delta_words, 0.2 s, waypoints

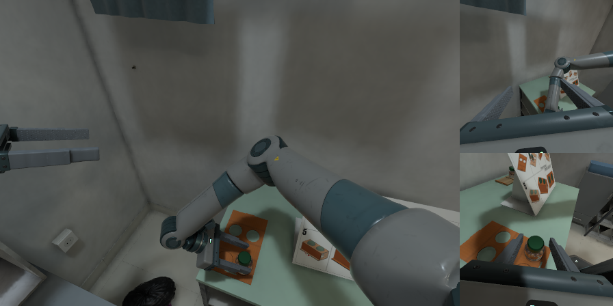R 51 727 330, 80 60 0, 0 0 -100, 70. L -293 280 361, 79 34 52, 60 -22 -77, 128. Base. Camera 795, 0 65 76, 100 0 0

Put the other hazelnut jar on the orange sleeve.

R left 5 up 4 away 1 L right 0 B500500500
